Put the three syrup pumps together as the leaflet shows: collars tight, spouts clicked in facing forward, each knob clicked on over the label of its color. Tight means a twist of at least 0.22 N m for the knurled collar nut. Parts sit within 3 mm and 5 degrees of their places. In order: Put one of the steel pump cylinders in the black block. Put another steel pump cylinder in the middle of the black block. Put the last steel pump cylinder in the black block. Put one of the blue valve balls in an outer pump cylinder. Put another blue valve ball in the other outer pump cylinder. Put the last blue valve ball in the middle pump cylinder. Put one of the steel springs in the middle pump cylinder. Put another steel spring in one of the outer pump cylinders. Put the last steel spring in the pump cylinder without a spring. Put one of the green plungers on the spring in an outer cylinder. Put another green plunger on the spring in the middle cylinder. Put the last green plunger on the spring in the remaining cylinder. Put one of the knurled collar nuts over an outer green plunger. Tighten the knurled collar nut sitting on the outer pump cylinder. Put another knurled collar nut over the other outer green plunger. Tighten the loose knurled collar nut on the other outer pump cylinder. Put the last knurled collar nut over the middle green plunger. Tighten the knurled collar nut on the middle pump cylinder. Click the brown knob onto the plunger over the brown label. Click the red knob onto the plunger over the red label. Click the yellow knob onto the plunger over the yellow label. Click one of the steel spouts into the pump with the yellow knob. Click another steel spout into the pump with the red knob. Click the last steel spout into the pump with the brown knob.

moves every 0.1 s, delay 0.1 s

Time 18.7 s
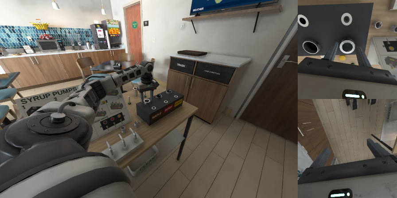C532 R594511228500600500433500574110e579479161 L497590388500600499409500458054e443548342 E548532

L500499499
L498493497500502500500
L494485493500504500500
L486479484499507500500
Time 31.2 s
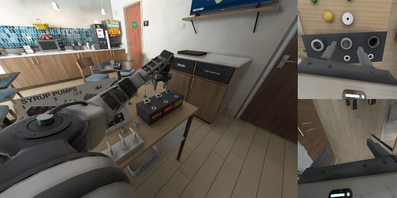C532 R594511228500600500433500574110e579479161 L518576406490597523591500541062e475547345 E548532

hold
hold
B502500499
B508500493
B518500485
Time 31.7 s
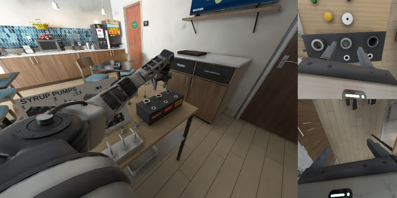C532 R594510228500600500433500574110e579479161 L518576406490597523591500541062e475547345 E548532

B529499476
L503501500 B538499468
B547498461
B554498454
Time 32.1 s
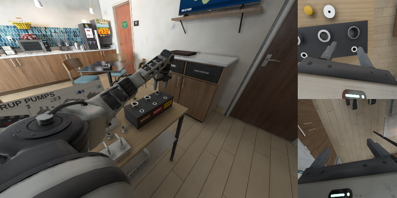C532 R594511228500600500433500574110e578479161 L519576406490597523591500541062e472547343 E548532

R501500500 L501501501 B560497449
B564497446
B567497444
B568496442
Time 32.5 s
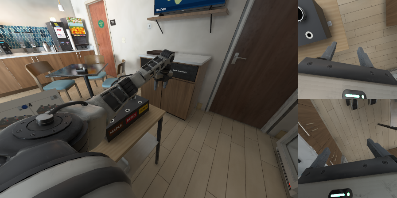C532 R594510228500600500433500574110e578479160 L519576406490597523591500541062e471547342 E548532

B568496441
R501501499 L501499499 B567496443
B564497446
B559497450
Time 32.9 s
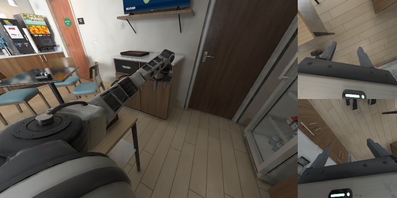C532 R594511228500600500433500574110e578479160 L519576406490597523591500541062e471547342 E548532

B553498454
B546498460
L498499500 B538499468
B529499476
